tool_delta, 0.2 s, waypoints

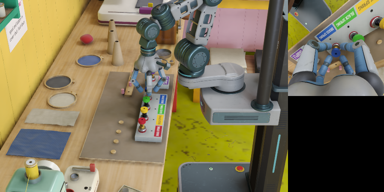R 4 1015 1660, 0 100 0, -100 0 -7, 40, tips 0 -30 158, 30 0 157, 0 29 157, -29 0 157. Base. Camera 1096, -1 54 84, 100 1 0

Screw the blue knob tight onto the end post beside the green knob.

R500500500500500443499t500500500i500500500m500500500r500500500 B500500500
